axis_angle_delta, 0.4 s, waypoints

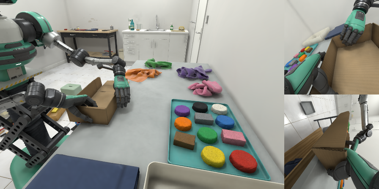R 561 -161 845, 67 -3 -74, 1 100 -3, 8, tips 13 34 124, 21 57 124, 4 57 125, -12 59 122, -27 56 109. L 619 -5 839, -6 -25 -97, -50 84 -19, 96, tips 16 27 114, 21 -120 115, 4 -120 117, -12 -121 113, -28 -116 93. Base. Camera 879 -609 1228, -18 86 -47, 98 21 0

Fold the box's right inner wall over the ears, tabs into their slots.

right position: 0.2 0.2 0.1; rotation: 0.64 -0.70 0.32 0.6; gripper: 0.0; thumb: 0.2 0.8 -0.2; index: 0.0 -0.2 0.0; middle: -0.1 0.0 0.0; ring: 0.0 0.0 0.0; little: 0.0 0.0 0.0
left position: 0.0 -0.1 -1.2; rotation: -0.94 -0.32 -0.15 2.3; thumb: -0.4 -0.7 0.3; index: 0.0 0.1 0.1; middle: 0.0 0.0 0.0; ring: 0.0 0.0 0.0; little: 0.0 -0.2 -0.1
base: 0.0 0.0 0.0
